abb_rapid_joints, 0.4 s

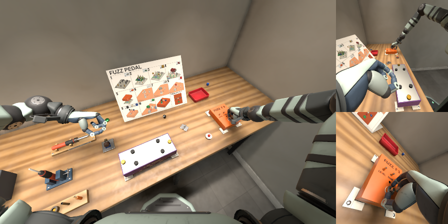R joints 125 34 -1 97 -5 7 -39, 551 -354 45, 0 0 -100, 100 9 0, 13, tips 16 22 90, 14 58 92, 5 38 60, -8 35 54. L joints 153 41 -21 110 -45 -58 -32, 357 242 232, -56 -51 -66, -66 75 -1, 0, tips 14 -34 90, 16 -42 92, 5 -37 56, -8 -35 50. Torso joints 739. Base. Head 0 52. Camera 130 0 646, 62 0 -79, 0 -100 0
T_ROB_R: MoveAbsJ [124.8,34.1,-0.9,96.6,-4.6,6.9,-38.9], vmax, fine, tool0;
T_ROB_R: g_MoveTo 12.6;
T_ROB_R: Set_thumb [15.8,22.3,89.9];
T_ROB_R: Set_index [14.1,57.5,92.1];
T_ROB_R: Set_middle [5.0,37.6,59.9];
T_ROB_R: Set_ring [-8.2,34.5,54.3];
T_ROB_L: MoveAbsJ [153.3,41.2,-21.1,109.9,-44.8,-58.0,-31.6], vmax, fine, tool0;
T_ROB_L: g_MoveTo 0.0;
T_ROB_L: Set_thumb [14.5,-33.5,90.5];
T_ROB_L: Set_index [16.1,-42.2,92.0];
T_ROB_L: Set_middle [5.5,-37.3,55.8];
T_ROB_L: Set_ring [-8.3,-34.7,49.7];
Set_torso [739.0];
Set_base [0.0,0.0,0.0];
Set_head [0.0,51.5];

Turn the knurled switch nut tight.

T_ROB_R: g_MoveTo 8.6;
T_ROB_R: Set_thumb [2.0,25.2,89.9];
T_ROB_R: Set_index [26.9,53.6,92.1];
T_ROB_R: Set_middle [4.9,37.6,59.6];
T_ROB_R: Set_ring [-8.2,34.5,53.6];
T_ROB_L: Set_thumb [15.3,-36.8,88.8];
T_ROB_L: Set_index [16.8,-39.1,90.0];
T_ROB_L: Set_ring [-8.3,-34.8,49.6];
Set_base [0.0,-0.1,0.0];
Set_head [-0.1,51.5];
